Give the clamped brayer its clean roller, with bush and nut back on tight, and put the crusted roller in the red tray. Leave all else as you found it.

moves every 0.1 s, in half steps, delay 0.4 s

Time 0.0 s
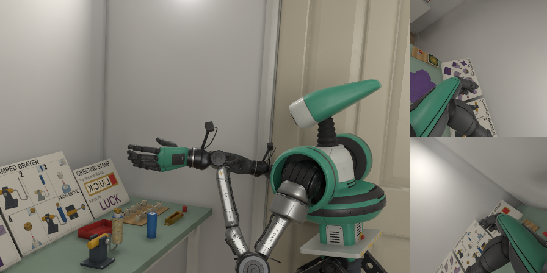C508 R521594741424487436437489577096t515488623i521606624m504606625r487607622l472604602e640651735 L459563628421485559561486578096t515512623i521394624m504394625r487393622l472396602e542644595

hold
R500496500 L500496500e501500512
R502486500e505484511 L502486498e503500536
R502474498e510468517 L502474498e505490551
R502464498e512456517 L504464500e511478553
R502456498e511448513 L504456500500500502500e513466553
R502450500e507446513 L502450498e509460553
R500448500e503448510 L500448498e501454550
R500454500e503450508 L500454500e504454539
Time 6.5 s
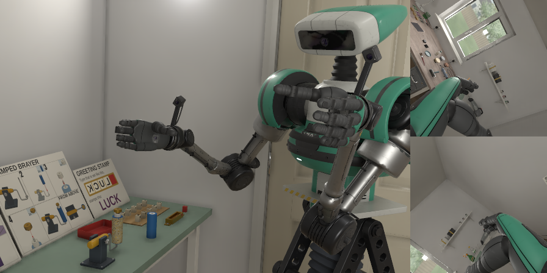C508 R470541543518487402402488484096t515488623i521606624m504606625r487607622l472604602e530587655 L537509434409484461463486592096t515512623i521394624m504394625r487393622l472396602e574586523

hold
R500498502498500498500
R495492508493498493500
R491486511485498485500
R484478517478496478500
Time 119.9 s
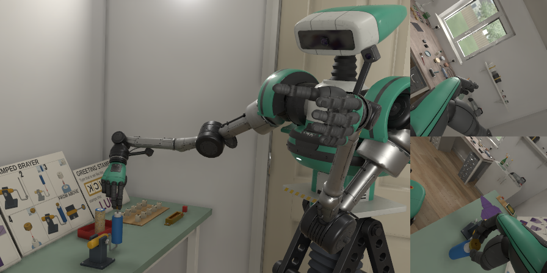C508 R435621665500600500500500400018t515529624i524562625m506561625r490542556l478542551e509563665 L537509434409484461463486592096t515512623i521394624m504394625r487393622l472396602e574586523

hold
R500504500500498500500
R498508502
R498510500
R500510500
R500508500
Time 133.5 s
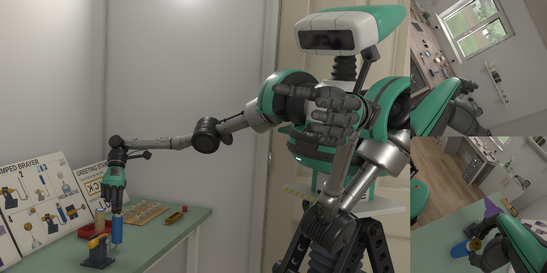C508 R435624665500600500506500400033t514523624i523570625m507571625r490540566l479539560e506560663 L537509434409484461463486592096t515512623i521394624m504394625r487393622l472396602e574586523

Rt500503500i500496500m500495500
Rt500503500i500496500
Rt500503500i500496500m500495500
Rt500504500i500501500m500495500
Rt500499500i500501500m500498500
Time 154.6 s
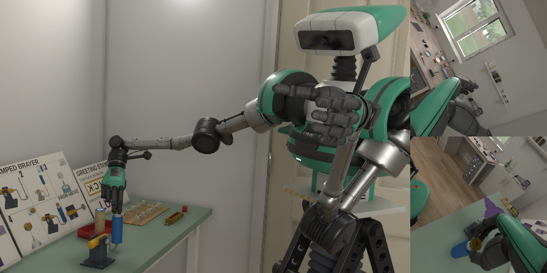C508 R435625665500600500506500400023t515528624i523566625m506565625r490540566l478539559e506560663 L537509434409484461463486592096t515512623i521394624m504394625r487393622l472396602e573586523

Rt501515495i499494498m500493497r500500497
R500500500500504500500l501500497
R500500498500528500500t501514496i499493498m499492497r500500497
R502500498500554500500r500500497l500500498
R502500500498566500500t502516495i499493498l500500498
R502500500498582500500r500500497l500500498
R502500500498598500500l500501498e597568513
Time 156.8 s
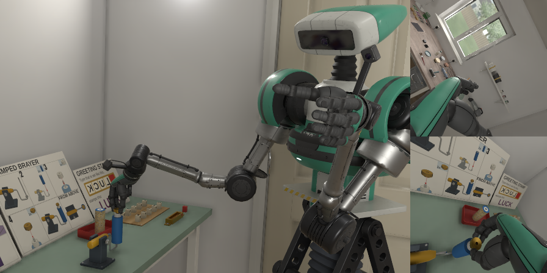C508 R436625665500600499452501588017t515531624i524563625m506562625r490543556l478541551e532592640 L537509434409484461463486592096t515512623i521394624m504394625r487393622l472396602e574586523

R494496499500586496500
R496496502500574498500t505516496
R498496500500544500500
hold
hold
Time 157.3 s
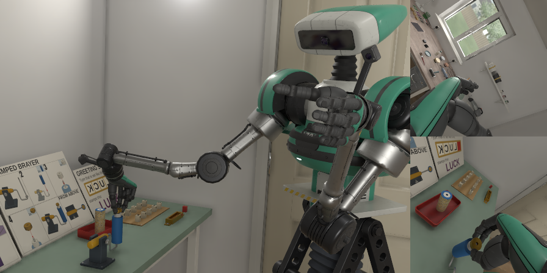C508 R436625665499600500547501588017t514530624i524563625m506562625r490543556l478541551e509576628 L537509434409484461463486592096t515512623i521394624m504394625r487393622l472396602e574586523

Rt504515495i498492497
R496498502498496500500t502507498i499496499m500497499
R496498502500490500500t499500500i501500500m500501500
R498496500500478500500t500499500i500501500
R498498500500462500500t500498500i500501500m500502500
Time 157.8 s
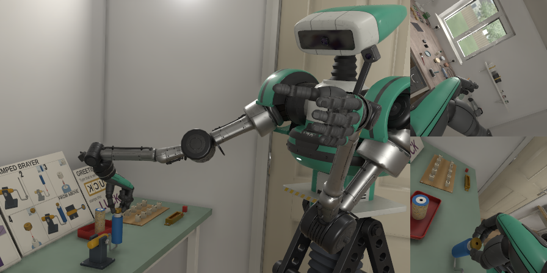C508 R436625665500600500574500567017t515531624i524563625m506562625r490543556l478541551e499563631 L537509434409484461463486592096t515512623i521394624m504394625r487393622l472396602e574586523

R498500498500432500500t500498500i500502500m500502500
R498500496500404500500t500497500i500503500m500503500
R502498496502390502500t500493500i500507500m500507499r500499502l500499503
R504498496502388502500m501508499r500498506
R504498498502390502500m501505500r500498504l501498506
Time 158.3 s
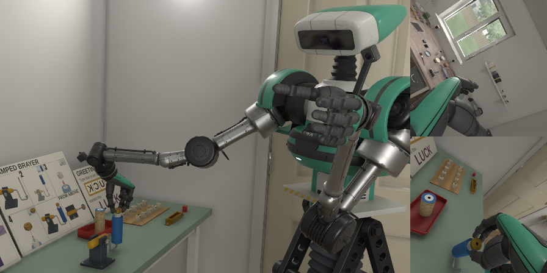C508 R435625665500600500562500578021t515529624i524565625m506564625r490543556l478541551e503569629 L537509434409484461463486592096t515512623i521394624m504394625r487393622l472396602e574586523

R502500500500390502500r501497504
R502500502500390504500r501498504l500500503
R502500502500390504500m500499500l500500502e565514582
R502500504500390504500r500500502l500500502
R502500504500390502500r499501502
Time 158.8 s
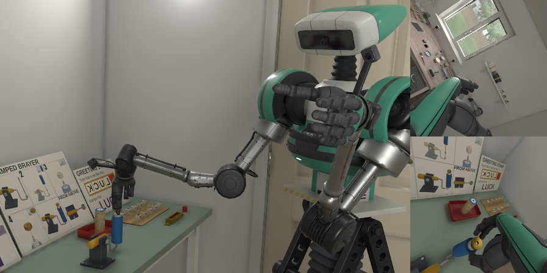C508 R435624664501600500469500595036t515522624i524572625m506573625r490541560l478540555e527590634 L537509434409484461463486592096t515512623i521394624m504394625r487393622l472396602e574586523

R501498506500392504500
R501498506498392504500
R499500506498390502500e466452565
R497498508498398502500r500500501
R495496506496436502500
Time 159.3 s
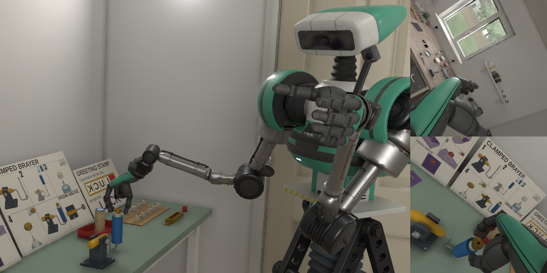C508 R436625664501600501402501521036t515521624i524573625m506573625r490539564l478539559e542592655 L537509434409484461463486592096t515512623i521394624m504394625r487393622l472396602e573586523

hold
R500498502498498500500
hold
hold
R500500500500500500500
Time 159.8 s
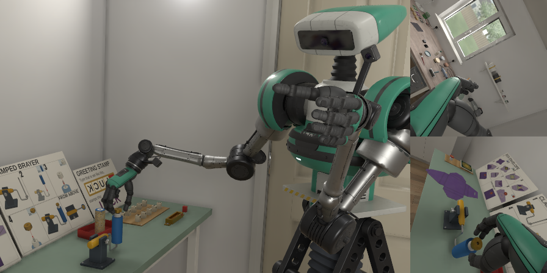C508 R436625664500600501423500436036t515521624i524573625m506572625r490540566l478539559e535582670 L537509434409484461463486592096t515512623i521394624m504394625r487393622l472396602e574586523

hold
R500502500
hold
hold
hold
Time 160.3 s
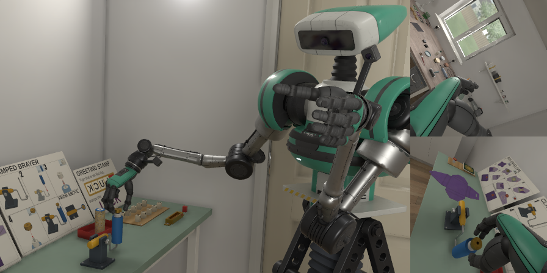C508 R436625665500600500424500435036t515521624i524573625m506572625r490540566l478539559e534581670 L537509434409484461463486592096t515512623i521394624m504394625r487393622l472396602e574586523

hold
Rt500503500i500497500m500497500
Rt500505500i500495500m500495500
Ri500495500m500495500
Rt500504500i500495500m500495500
Rt500504500i500495500m500495500
Ri500495500m500495500
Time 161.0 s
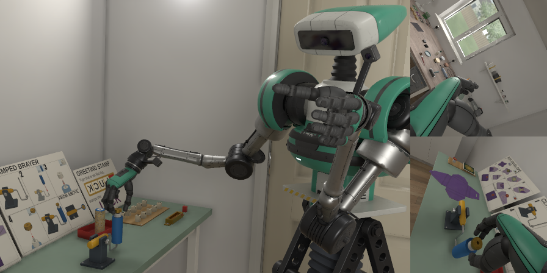C508 R436625665500600500424500435034t515523624i524571625m506571625r490540566l478539559e534581670 L537509434409484461463486592096t515512623i521394624m504394625r487393622l472396602e574586523

Rt500504500i500499500m500501500
Rt500504500m500501499
Rt501504499i499496499m500496499
Rt502516495i498488497m499488496r500501498l501500498
Rt503528488i497482494m499482493r500500497
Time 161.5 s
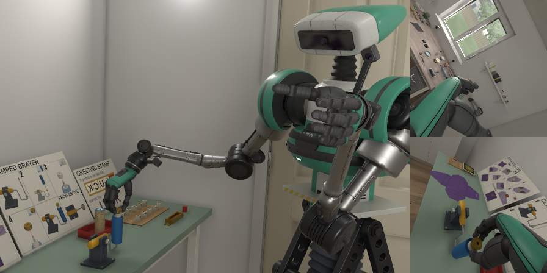C508 R436625664500600500424500435021t515529624i524565626m506565626r490540566l478539559e534581670 L537509434409484461463486592096t515512623i521394624m504394625r487393622l472396602e574586523

Rt504531486i497480493m499482492l501500497
R502500500500508500500t504532486m499482492r500500497
R502500500500544498500r500500497l501500498
R502500498498582498500r500500497l501500498e545538472
R502500496498600498500r500500497l500500498
R500500496500604498500
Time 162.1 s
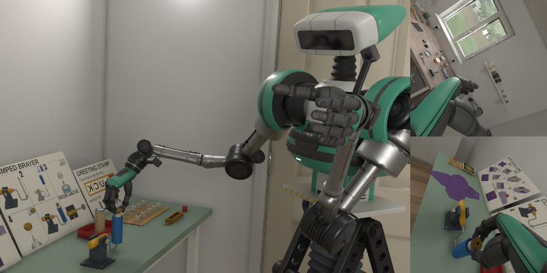C508 R436625665500600500424500435017t515532624i524563626m506564625r490540564l479539557e534581670 L537509434409484461463486592096t515512623i521394624m504394625r487393622l472396602e574586523

R498500496500604498500i496480493r500501497l500500498
R499498494500604498500
R499498494500606498500
R497498494500606496500i497480492m501485493r500501498l500501499
R496498496500604496500
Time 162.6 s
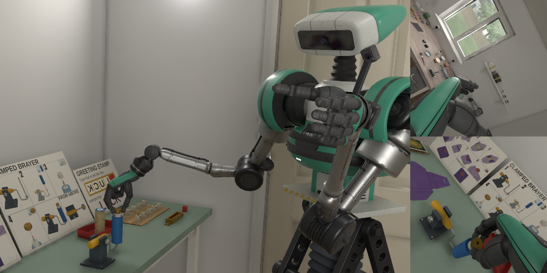C508 R436625664500600499400500491016t514532624i525563626m505563625r490540560l479540554e542590662 L537509434409484461463486592096t515512623i521394624m504394625r487393622l472396602e573586523

R496498496500604496500t511531486i496483493m500483492r500501499l500501499
R496498498500606496500
R494496495500598498500t517530486r499502499l500501499
R496496496502562498500t520530487
R500496498500524496500
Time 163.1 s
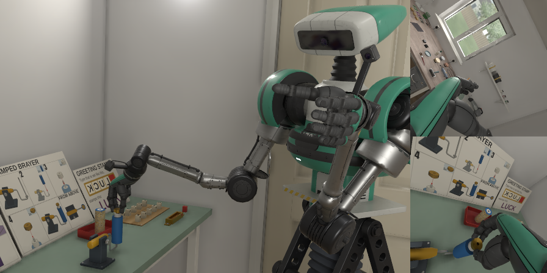C508 R435625665500600499445501584014t507533623i526560625m506564625r490541557l478540552e533593640 L537509434409484461463486592096t515512623i521394624m504394625r487393622l472396602e573586523

Rt519530486m500479490
hold
R502496498500504500500
R500498498500522500500
R500498500500538500500t518531486i496483493
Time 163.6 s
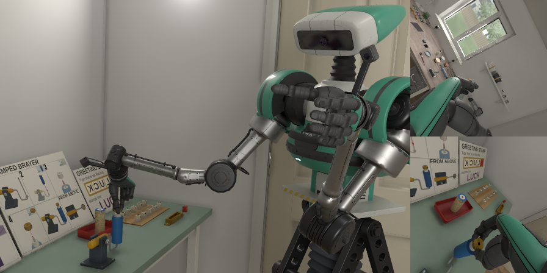C508 R434625665500600500509500600014t506534622i524560625m505565626r490543556l478542551e518584629 L536509434409485461463486592096t515512623i521394624m504394625r487393622l472396602e573586523

R500496500500530500500
hold
R505498494498504498500t496525487m501479491
Rt492513494i498486495
hold
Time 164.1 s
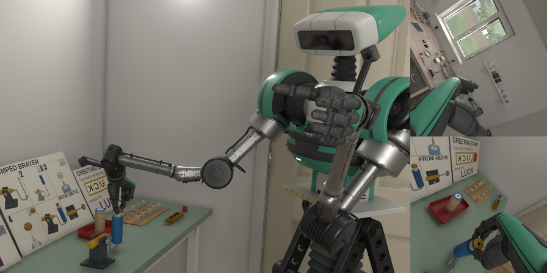C508 R434625665500600500523500597015t509533623i524560625m504565626r490543556l478542551e514581628 L537509434409484461463486592096t515512623i521394624m504394625r487393622l472396602e573586523

R501498486t495512494m500485493
Rt492502499i500494497m500492496r500499502l500499501
Rt489483505i501507500m500505499r500498506l500499503
Rt488469507i501517501m500514500l501497506
Rt487465507i501517501m500515500r500499508l501498507
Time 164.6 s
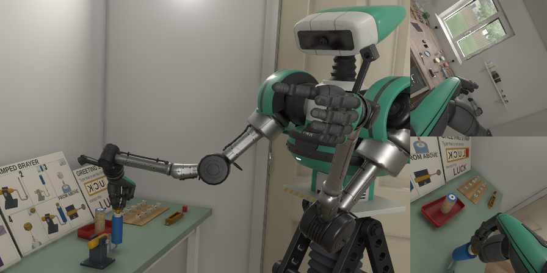C508 R435625667500600501529499596000t527552617i522556624m506559624r490543556l478542551e512580629 L537509435409484461463486592096t515512623i521394624m504394625r487393622l472396602e573586523

Rt485462506m500513501l501499505
Rt489476501i500504500m500505501r500499503
Rt498496500m500500501r500500501l500500501
Rt502505500m500498500
Rt504508500
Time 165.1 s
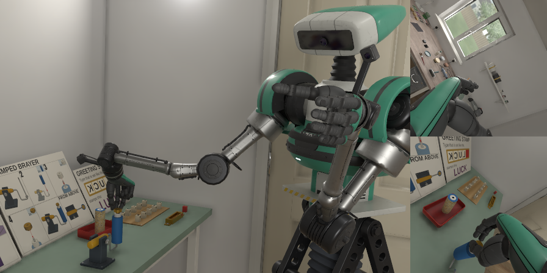C508 R434624665500600500529500596024t521532623i524570625m507571625r490541562l478539556e512579628 L537509435409484461463486592096t515512623i521394624m504394625r487393622l472396602e574586523

hold
hold
hold
hold
hold
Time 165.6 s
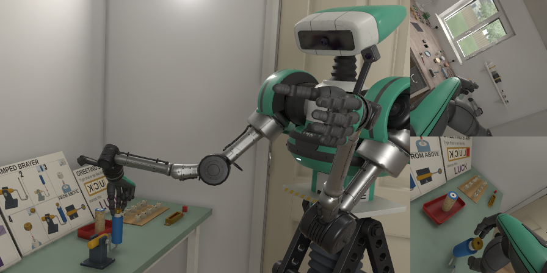C508 R435625665500600500529500596043t514517624i524574625m506574625r490540566l478539559e512580628 L537509434409484461463486592096t515512623i521394624m504394625r487393622l472396602e574586523

R500498502
hold
hold
hold
Rt500498500i500502500m500502500
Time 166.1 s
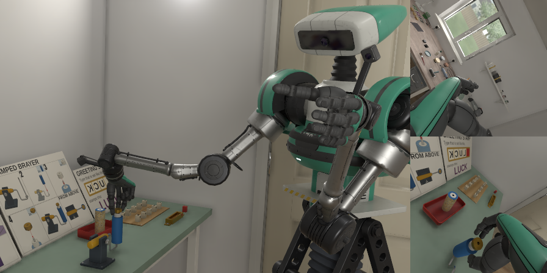C508 R435625665500600500529500596041t515519624i524574625m506574625r490540566l478539559e512580628 L537509434409484461463486592096t515512623i521394624m504394625r487393622l472396602e573586523

hold
Rt500499500
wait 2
R500476500t500494500i500506500m500506500
R502454500500498502500t500492500i500508500m500508500
R508450499499492508500
R518460498499486516500
R524466496500482522500
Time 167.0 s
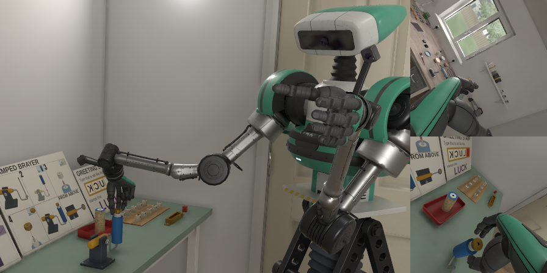C508 R435625665500600500529500596044t515517624i524576625m506576625r490540566l478539559e512580628 L537509434409484461463486592096t515512623i521394624m504394625r487393622l472396602e573586523

R528470497500480524500
R528470497500480524500
R526470498500478526500
R526470498500478526500e563530512
R528470499498478526500e564526526
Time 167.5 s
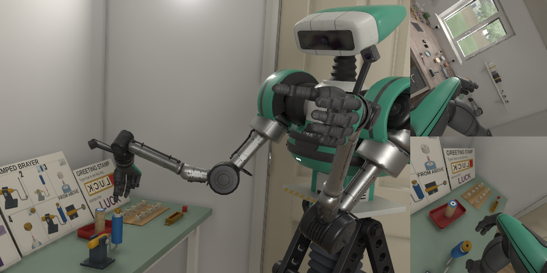C508 R438613664487599499517503598060t515510624i524584625m506584625r490540566l478539559e520586627 L537509434409484461463486592096t515512623i521394624m504394625r487393622l472396602e573586523

R526470498498478526500e565522538
R526470498500480526500e566518546
R526470496500480526500e568514550
R526470498498478526500e570508551
R526470498498478526500e571502553
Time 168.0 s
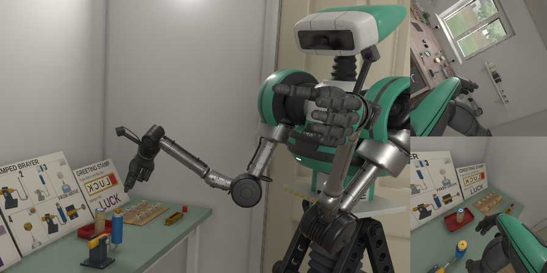C508 R444604662464593493495506600060t515510624i524584625m506584625r490540566l478539559e537595630 L537509434409484461463486592096t515512623i521394624m504394625r487393622l472396602e574586523

R524472498498480524500e570496551
R520478500498482520500e558492542
R514482499499486516500e545492530
R508490499e525496516
hold
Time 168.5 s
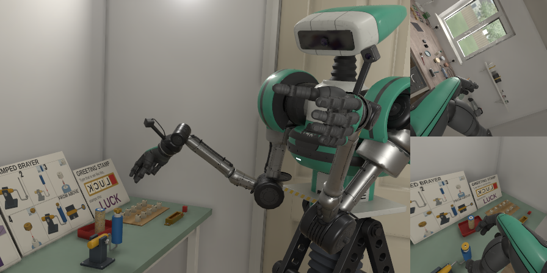C508 R450596661446582483473502596060t515510624i524584625m506584625r490540566l478539559e556598644 L537509434409484461463486592096t515512623i521394624m504394625r487393622l472396602e573586523

R498500500500500502500
hold
hold
hold
hold
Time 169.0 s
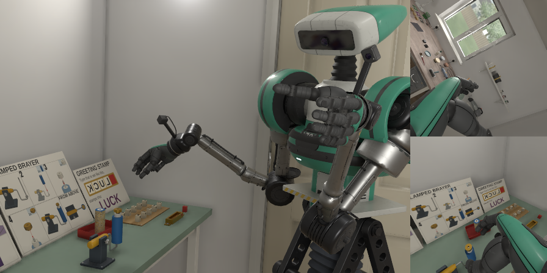C508 R453592660440577477465500594060t515510624i524584625m506584625r490540566l478539559e566597650 L537509434409484461463486592096t515512623i521394624m504394625r487393622l472396602e574586523

hold
hold
hold
hold
hold
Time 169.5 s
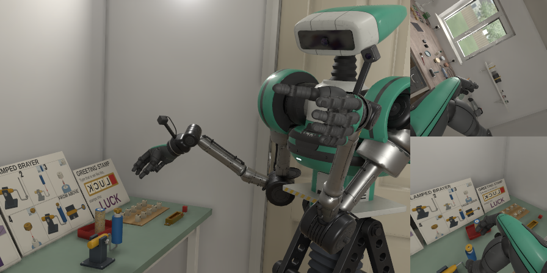C508 R452592660439576477465500594060t515510624i524584625m506584625r490540566l478539559e566597650 L537509434409484461463486592096t515512623i521394624m504394625r487393622l472396602e574586523

hold
hold
hold
hold
hold
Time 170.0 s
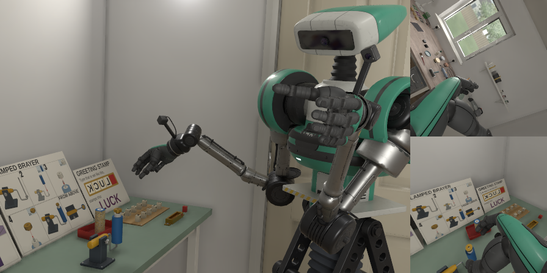C508 R452592660439576477465500594060t515510624i524584625m506584625r490540566l478539559e566597650 L537509434409484461463486592096t515512623i521394624m504394625r487393622l472396602e574586523

done
